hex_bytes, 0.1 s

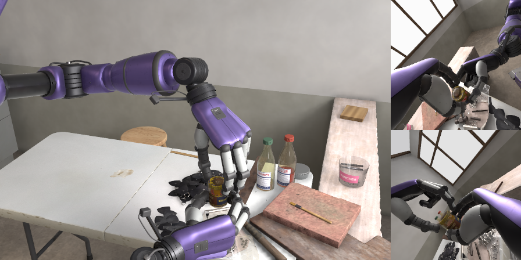R 54 764 1097, 17 1 99, 99 -2 -17, 50, tips 26 42 217, 42 118 219, 11 118 219, -18 75 98, -39 73 89. L 53 708 1106, 1 100 -1, -62 2 78, 72, tips 26 -33 218, 42 -131 219, 11 -131 219, -17 -70 116, -37 -69 104. Camera 935, -1 44 90, 100 2 0

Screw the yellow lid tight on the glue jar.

800800800800800800CA380080080080080080080080080080080080080080080080080080080080278F91E800800800800800800800800800800800800800800800
